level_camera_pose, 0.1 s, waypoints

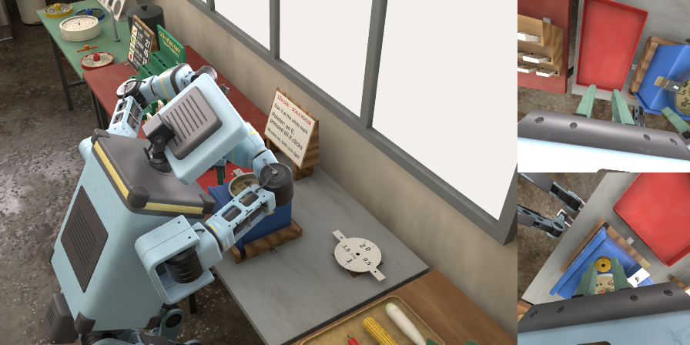R -150 1189 1476, -1 100 0, 9 0 100, 26. L -201 1133 1676, 1 100 0, 49 0 -87, 30. Base. Camera 1397, -1 62 78, 100 2 0
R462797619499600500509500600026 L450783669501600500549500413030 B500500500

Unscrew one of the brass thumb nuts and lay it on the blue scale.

R463805619498600500508500600000 L450783669501600500550500413030
